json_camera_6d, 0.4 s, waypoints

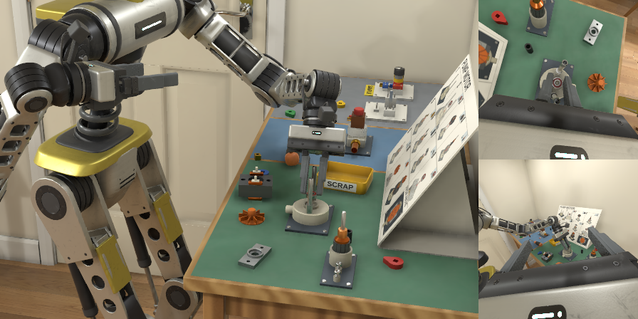R -142 -140 1269, 83 -16 53, 56 23 -80, 110. L 143 57 1516, -12 98 -17, -98 -9 18, 20. Base. Camera 753, 1 -91 -42
{"right": {"position": [-0.142, -0.140, 1.269], "rotation": [-0.008, -0.961, -0.276, 0.555, 0.225, -0.801], "gripper": 0.110}, "left": {"position": [0.143, 0.057, 1.516], "rotation": [-0.163, -0.189, -0.968, -0.979, -0.092, 0.183], "gripper": 0.020}, "base": [0.000, 0.000, 0.000]}

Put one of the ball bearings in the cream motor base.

{"right": {"position": [-0.142, -0.140, 1.269], "rotation": [-0.008, -0.961, -0.276, 0.555, 0.226, -0.801], "gripper": 0.110}, "left": {"position": [0.143, 0.066, 1.520], "rotation": [-0.163, -0.188, -0.969, -0.979, -0.093, 0.183], "gripper": 0.000}, "base": [0.000, 0.000, 0.000]}
